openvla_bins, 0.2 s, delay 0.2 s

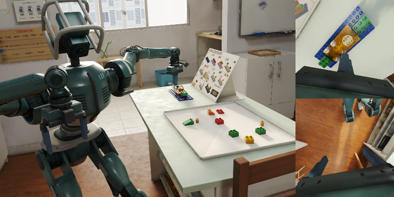R -249 136 859, 7 95 31, 72 -26 65, 110. L 184 -97 1825, 7 95 30, -73 26 -63, 0. Base. Camera 558, -7 -95 -31

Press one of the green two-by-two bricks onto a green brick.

128 128 128 128 128 128 255 136 127 108 126 120 124 93 128 128 128
